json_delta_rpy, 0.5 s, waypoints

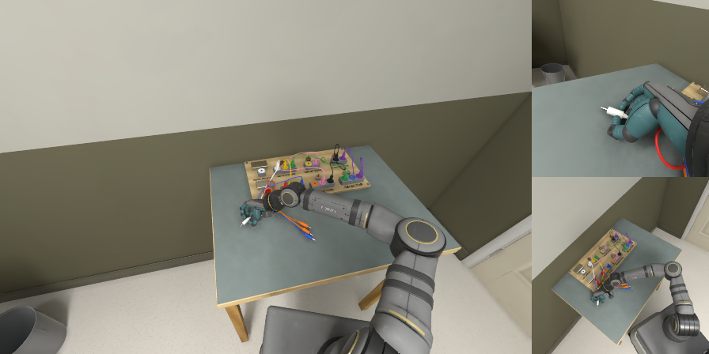R 429 299 2, -39 31 -87, 63 78 0, 6, tips 14 26 91, 15 53 92, 5 36 62. Base. Camera 20 171 654, 69 10 -71, 15 -99 0

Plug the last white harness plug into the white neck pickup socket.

{"arm": {"position": {"x": 0.1, "y": 0.1, "z": 0.0}, "grip": 0.04, "thumb": {"thumb_x": 0.5, "thumb_y": 0.8, "thumb_z": 0.0}, "index": {"index_x": 0.3, "index_y": -6.3, "index_z": 0.1}, "middle": {"middle_x": 0.3, "middle_y": 0.1, "middle_z": -0.1}}, "base": {"forward": 0.0, "left": 0.1, "turn_left": 0.0}}
